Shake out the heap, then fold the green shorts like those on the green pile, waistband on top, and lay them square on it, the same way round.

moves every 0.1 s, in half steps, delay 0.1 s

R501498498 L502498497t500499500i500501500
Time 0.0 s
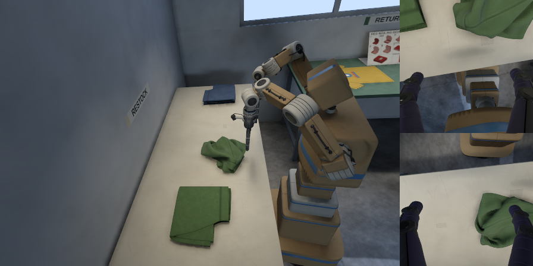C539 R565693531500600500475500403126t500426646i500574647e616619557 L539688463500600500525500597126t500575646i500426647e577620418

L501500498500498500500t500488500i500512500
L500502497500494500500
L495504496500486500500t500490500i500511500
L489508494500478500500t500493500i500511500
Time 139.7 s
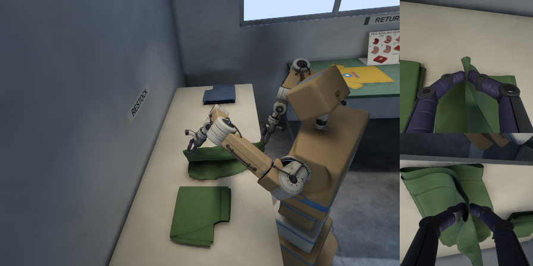C539 R564724489462591484499482402000t500494647i500509647e622638540 L458710470440580508500490599000t500509644i500493644e505635416

R500512480526482503500 L499524472510500497500
R500514480522482497500 L499526472510500497500
R500514480519482495500 L501530470512502497500
R500516480519482495500 L501532470512502497500e465526457
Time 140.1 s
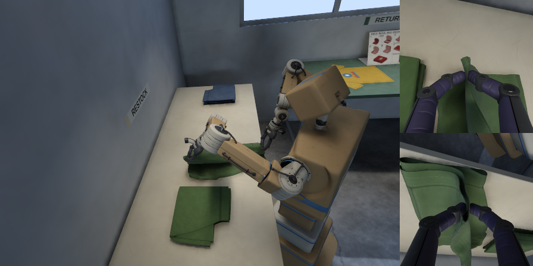C539 R564728485463593495513500401000t500494647i500509647e610635531 L458716464442580515500482598000t500509644i500493644e498636407

R500518480519482495500 L499534472510502497500
R500518484519482495500 L500534474510502497500
R500518484519482495500 L503534477511500499500
R501518486518482494500 L503534480511500499500
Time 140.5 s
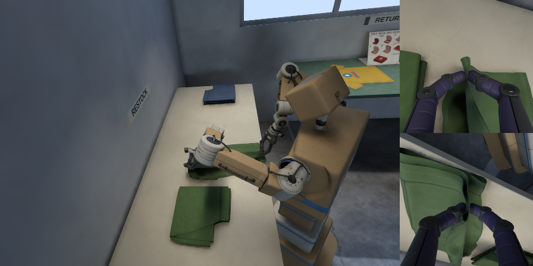C539 R564732482467594503527513405000t500494647i500509647e600634521 L458724459444580522501474597000t500509644i500493644e492641398

R501518488513480493500 L504532482510502497500
R502518491512480491500 L501530486510502497500
R502518491512480491500 L503532487510500497500
R501520493513480493500 L503532487510500497500
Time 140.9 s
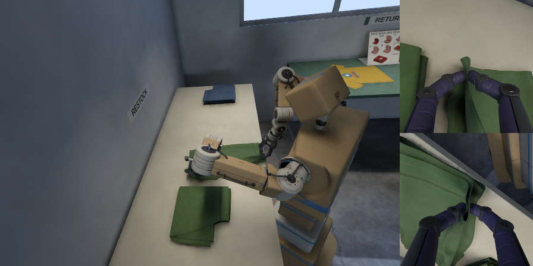C539 R563737479472596509542521411000t500494647i500509647e593636514 L458732455445579528501467594000t500509644i500493644e488646392

R502520494511480493500 L504532488510500497500
R502516494511482493500 L503526492507500498500
R502514497509484495500 L504522495506502499500
R501508498505490497500 L502514497506502499500e491526483
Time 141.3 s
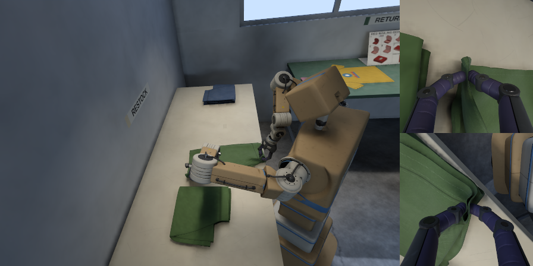C539 R563741478476596513555525421000t500494647i500509647e589638508 L458739454446578533500461592000t500509644i500493644e485652387

R503504500502494497500 L504508498e494526482
hold
hold
hold
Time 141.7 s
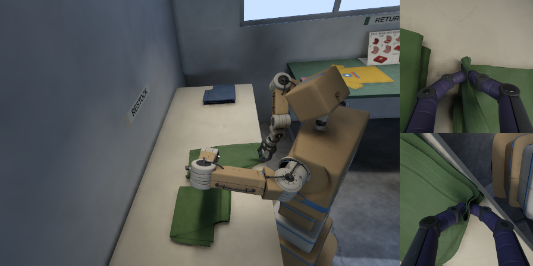C539 R563742478477596514559525423000t500494647i500509647e587639507 L458741453447577535501459591000t500509644i500493644e484656384

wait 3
L504496501
hold
R503498500
hold
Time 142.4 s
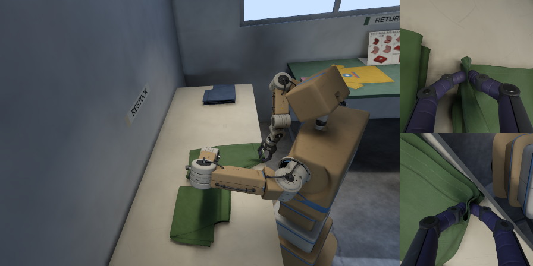C539 R563742478477596514559525423000t500494647i500509647e587639507 L458741453447577535501459591000t500509644i500493644e484656384

hold
R504500498502500501500t500532478i500456467 Lt500475484i500536474
Rt500521486i500468480 L505498497t500484491i500525485
R502500497t500500496i500493495 Lt500501499i500503498
R504498495t500486499i500511500 L504498495t500512502i500487502
Rt500485499i500515500 L504498495t500513502i500484502
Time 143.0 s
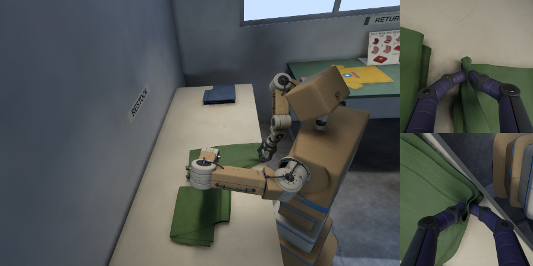C539 R563743478476596515559526423000t500492646i500508646e587640506 L458741453447577535501459591000t500510644i500493644e484656384

R504498498t500486500i500517501 L505496494t500512502i500485503
R504498498t500495500i500507500 L505496494t500504500i500493501
R505498497i500501500 Li500499500
R504498495t500502500 L505498497t500499500
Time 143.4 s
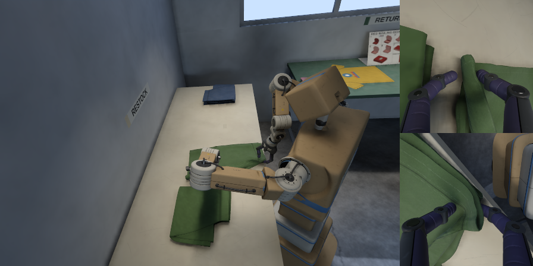C539 R564743477476596515559526423030t500476646i500523646e587640505 L459741452447577535501459591028t500523646i500478647e484656383

R504498495 L505498494
R505496497 L503496492
R505494497 L502494491
R505490494 L503490487
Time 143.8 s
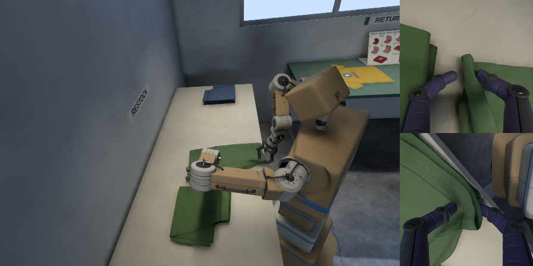C539 R564743476476596515559526423027t500478646i500521646e586640505 L459741451447577535501459591027t500522646i500479646e484656382

R507484491 L504484482
R506476492e508476493 L506474482
R504470495e511474499 L512468484
R503464500496504502500e519474512 L516460490493500499500
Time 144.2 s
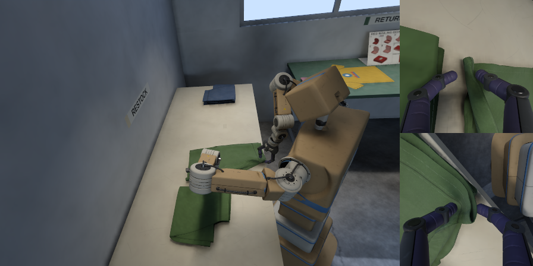C539 R565740475476596515559526423027t500478646i500521646e587637503 L459738447447577535501459591027t500522646i500479646e483654378

R499456504493510505500e526474523 L521454493484502498500
R497446513492512507500e535468530 L529442495480504497500
R494436518492514507500 L538432494478506496500
R491430521492514507500 L539426492478504496500e526438528
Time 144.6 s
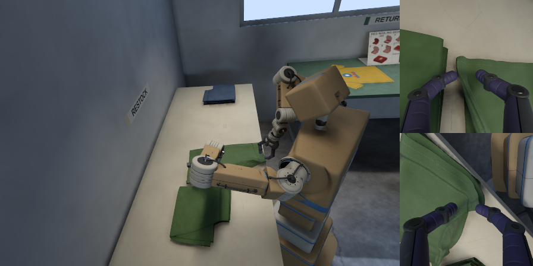C539 R564730476474596513553525419027t500478646i500521646e593630507 L463729445449581529502468595027t500522646i500479646e486646380

R490432523492512507500 L539428492480504497500e536426528
R494446518493508505500 L532442495484502498500e534438522
R497466513498504503500 L522462494490502500500e524460514
R498482506499502502500 L512480497496500499500e514480508
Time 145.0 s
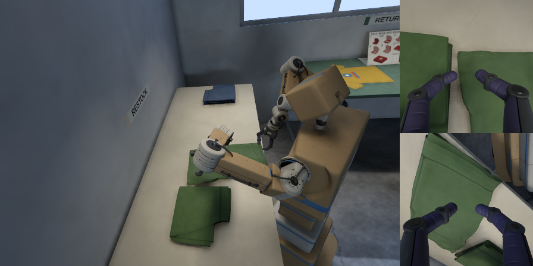C539 R562717480471595509545522414026t500478646i500521646e603623514 L471715443451585519504481598027t500522646i500479646e492632385

L506492499498500499500
hold
hold
B500500501
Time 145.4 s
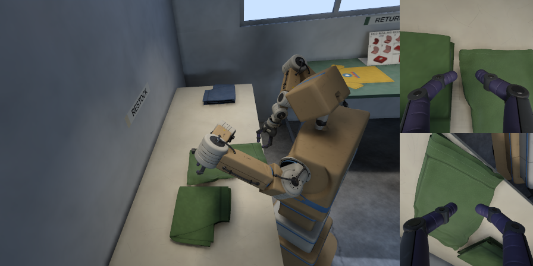C539 R561715481470595509544522413026t500478646i500521646e605622515 L472713443452586517505483598027t500522646i500479646e494629385

B501496507
B503490520
L503496502 B506483534
B508476547
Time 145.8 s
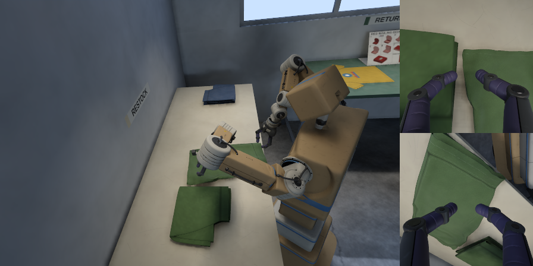C539 R560715481470595508548522415026t500478646i500521646e603622517 L472713440451586516501483598027t500522646i500479646e496629384

B510471558
R504498501 B512468565
B513465571
B513464573
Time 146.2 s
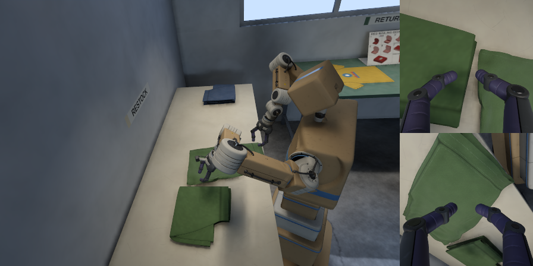C539 R555715485469595502562522425026t500478646i500521646e591622527 L476713428449586506483483597027t500522646i500479646e508629378

B513463573
B512466568
B511470561
B509474552
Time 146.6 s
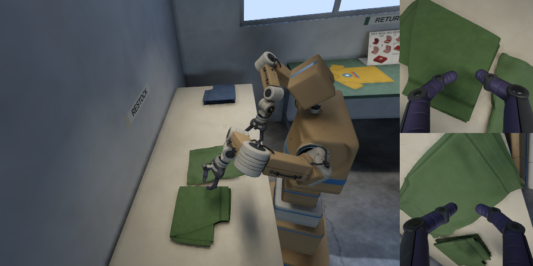C539 R548715488469595496577522440026t500478646i500521646e575622536 L483713416449586496463483591027t500522646i500479646e525629373

B507480540
B504487526
B502494512
hold
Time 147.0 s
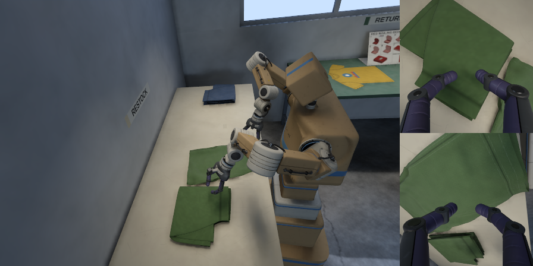C539 R544715489470595492583522448026t500478646i500521646e564622540 L487713410450586490453483587027t500522646i500479646e535629372

hold
hold
hold
R499498504502496501500t500494500i500506500 L503496505t500505500i500495500
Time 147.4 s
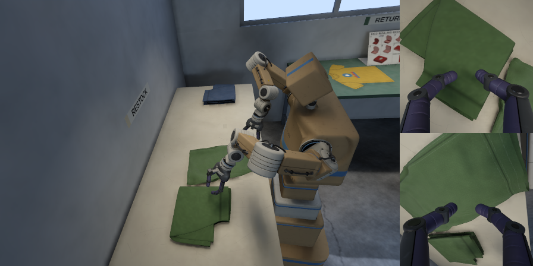C539 R544715488470595493583522448026t500478646i500521646e564622540 L487713410450586490453483587027t500522646i500479646e535629372

R497498508503492502500t500488500i500512500 L505496509498502499500t500517500i500483500
R491498511506484502500 L508498519498504499500t500517500i500483500
R485498516509478502500 L510500526496506499500
R480500520510472503500 L512500533496508499500t500504500
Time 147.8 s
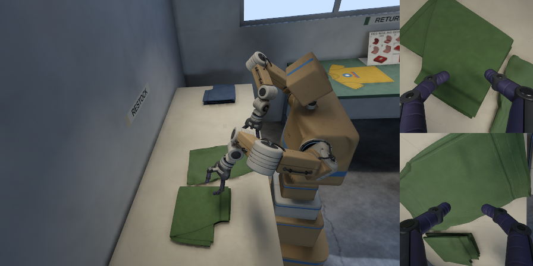C539 R542715490470595493587525457048t500467646i500532646e564622541 L488713412450586490455484588057t500538646i500464646e535629373

R478500521512468504500 L513500535497508498500
R477500520512466504500 L514502537495508496500
R476500521513464505500 L514504534495510496500
R477502520513466505500 L514504534497510498500
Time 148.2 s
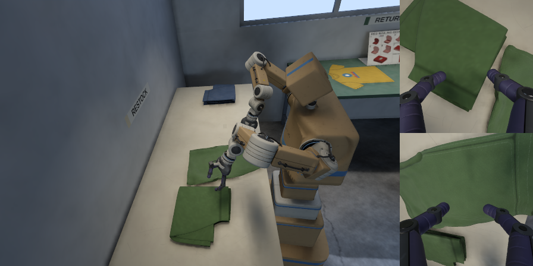C539 R536716494469595494594530481050t500466646i500533646e563623545 L490714420451587490460488591062t500540646i500461646e533628381

R478502518513466505500 L512504533497508498500
R477504520513466505500 L512506533495508496500
R478504518512466504500 L512508533495510496500
R476504517512466504500e500504510 L512508533497510498500
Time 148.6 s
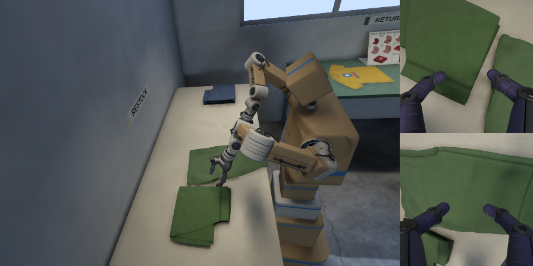C539 R531717498467594495594533509050t500466646i500533646e563625548 L492716427453588491466492594062t500540646i500461646e532629387

R476504517513466505500 L512508533496510499500
R478504516513466505500 L512508530494508498500
R478506516515466504500 L512510530495508496500
R476506514515466504500 L512510530497508498500
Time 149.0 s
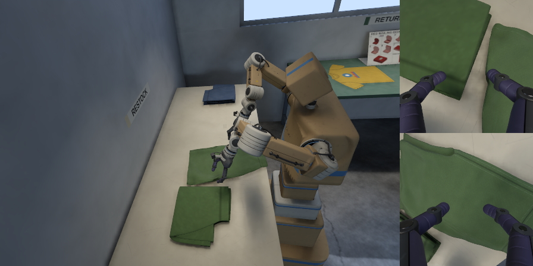C539 R525718502465594496587534536050t500466646i500533646e563626550 L495718434454588490473496596062t500540646i500461646e531629395

R477506513513466505500 L512510527497510498500
R479508511513466505500 L512510527497510498500
R479510511515466504500 L512510527497508498500
R477512513515466504500 L512512527500508497500
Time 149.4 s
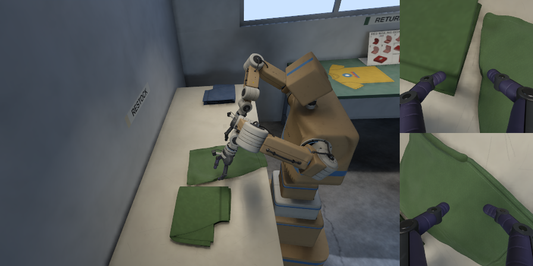C539 R520721505464593496574531560050t500466646i500533646e562628551 L497721440455589491479499598062t500540646i500461646e531631401

R477514513513466505500 L510514526501508498500
R479516511512466504500 L509514525503508500500e499508517
R479518511515468504500 L510516523503508500500
R480518510515468504500 L511518524503508500500
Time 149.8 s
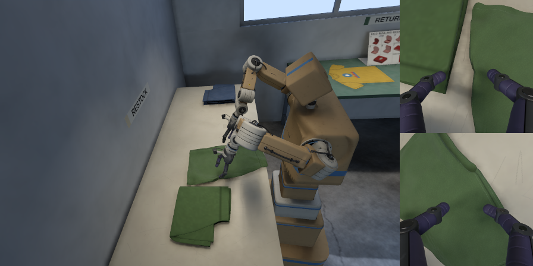C539 R514725508462593496555525580050t500466646i500533646e560631552 L498725446456589494485499599062t500540646i500461646e530633405

R480522510515466504500 L510520523503506500500
R479522511513466505500e493514499 L510522523504506498500
R479524511513466505500 L510524523504508498500
R478524508513466505500 L508522522503508500500
